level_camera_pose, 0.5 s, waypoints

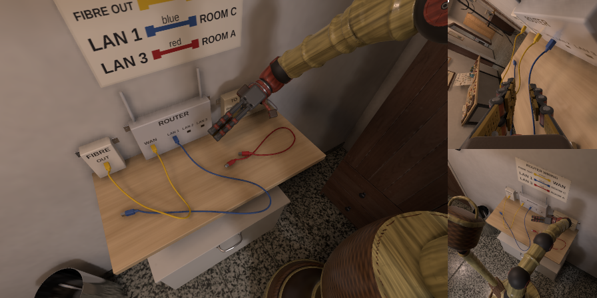R -28 493 463, -73 44 -52, -4 74 67, 25. Camera 624, -1 78 62, 100 1 0
R493623366427544448496574567025

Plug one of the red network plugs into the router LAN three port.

R507625363453574452473539588025
